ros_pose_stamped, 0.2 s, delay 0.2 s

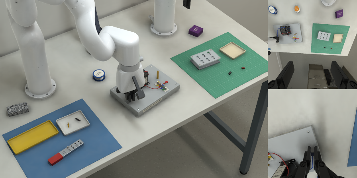R 369 -102 68, 1 0 -100, -22 -98 -1, 8. L 366 210 368, 0 0 -100, 0 100 0, 89. Camera 1336 -815 1281, -57 43 -70, 61 79 -1
right_pose: {position: {x: 0.3689, y: -0.1018, z: 0.0679}, orientation: {x: -0.994, y: 0.110, z: -0.005, w: 0.003}}
right_gripper: {position: 0.0075}
left_pose: {position: {x: 0.3659, y: 0.2095, z: 0.3677}, orientation: {x: 0.000, y: 1.000, z: 0.000, w: 0.000}}
left_gripper: {position: 0.0890}

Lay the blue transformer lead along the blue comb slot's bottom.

right_pose: {position: {x: 0.3882, y: -0.0615, z: 0.0775}, orientation: {x: -0.994, y: -0.087, z: -0.060, w: 0.008}}
right_gripper: {position: 0.0000}
left_pose: {position: {x: 0.3659, y: 0.2095, z: 0.3678}, orientation: {x: 0.000, y: 1.000, z: 0.000, w: 0.000}}
